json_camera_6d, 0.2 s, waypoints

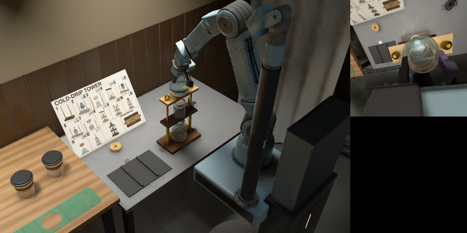R 0 -161 1638, -24 56 80, 75 -41 52, 52. Base. Camera 1285, 0 -78 -63
{"arm": {"position": [0.000, -0.161, 1.638], "rotation": [-0.617, -0.720, 0.317, 0.749, -0.414, 0.517], "gripper": 0.052}, "base": [0.000, 0.000, 0.000]}

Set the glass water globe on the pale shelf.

{"arm": {"position": [0.001, -0.161, 1.638], "rotation": [-0.617, -0.720, 0.316, 0.749, -0.416, 0.516], "gripper": 0.043}, "base": [0.000, 0.000, 0.000]}
